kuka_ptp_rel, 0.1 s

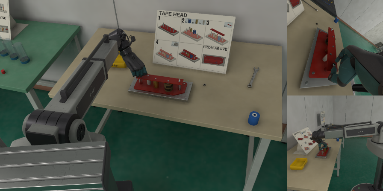R joints 14 82 160 -31 -101 121, 601 -238 85, 2 0 -100, -72 -70 -2, 6, tips 17 30 104, 18 65 105, 6 36 87, -9 31 79, -18 32 70. Torso joints 693. Base. Camera -508 -346 1058, 70 6 -71, -1 -100 -10

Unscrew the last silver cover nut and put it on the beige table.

PTP_REL {A1 0.94, A2 0.11, A3 10.6, A4 3.99, A5 -2.50, A6 8.39}
GRIP(5.1)
